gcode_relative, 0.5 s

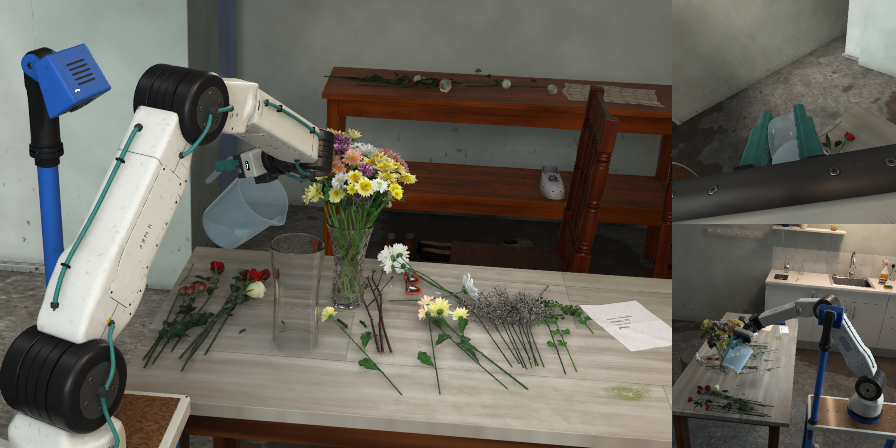R 322 690 343, -83 47 -31, 50 87 0, 22. Camera 707 -1250 1000, -8 93 -37, 99 10 3

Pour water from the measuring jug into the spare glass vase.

G91 G1 X5.0 Y-3.0 Z3.6 A0.5 B1.4 C0.0 S0.0
